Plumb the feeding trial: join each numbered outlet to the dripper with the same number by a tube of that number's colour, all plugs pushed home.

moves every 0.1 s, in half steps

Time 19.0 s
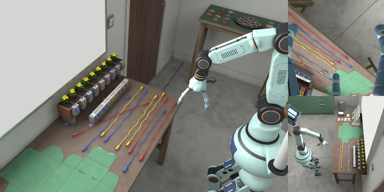C541 R581730514500600500479500402142t500418647i571541647m429541647e652620491

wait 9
R500500502t500501500i499500500m501500500
R500504510500504500500t500512500i490494500m510494500
R498510521500510500500
R500516537500520500500t500511499i491495499m509495499
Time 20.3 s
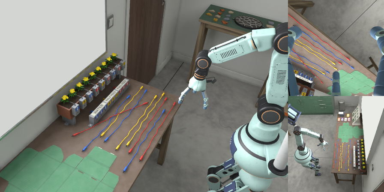C541 R581731516500600500475500403128t500428647i563536647m437536647e650621492

R502522553500526500500t500507499i491495499m509495499
R503524559500528500500t500506500i490495500m510495500
R502524557500528500500t500505500i490494500m510494500
R503518542502522500500t500506500i489494500m511494500
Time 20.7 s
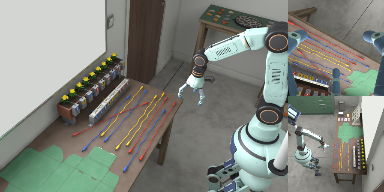C541 R582736528500600499456499410107t500436647i552530647m448530647e645622496

R504510526502514500500t500507500i490494500m510494500
R503504512t500508500i490494500m510494500
R501502504t500508500i490494496m510494496
Rt500508500i490494493m510494493
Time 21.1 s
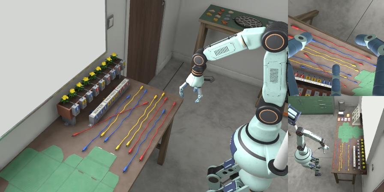C541 R582738532500600500450500413082t500445647i540523646m460523646e643623497

Rt500509500i489494488m511494488
Rt500510499i489494489m511494489
Rt500512494i490494493m510494493 B501500499
Rt500512490i491494497m510494497 B508501495
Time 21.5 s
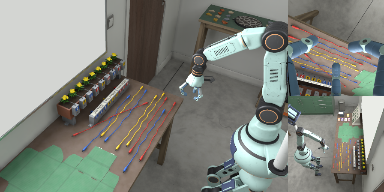C541 R582738532500600500451500413053t500457645i526515633m474515633e643623497

Rt500512488i490494499m510494499 B520502489
Rt500511492i495497500m505497500 B533503481
Rt500509496i495498500m504498500 B545504474
Rt500507498i498499500m502499500 B554505469
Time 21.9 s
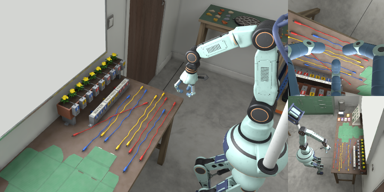C541 R572738538500600500446500416031t500472633i518511633m482511633e631623500

Rt500505499 B559505467
Rt500504500 B561505465
Rt500503499i499499499m501499499 B560505465
R500500502t500506497i494496496m506496496 B556504467
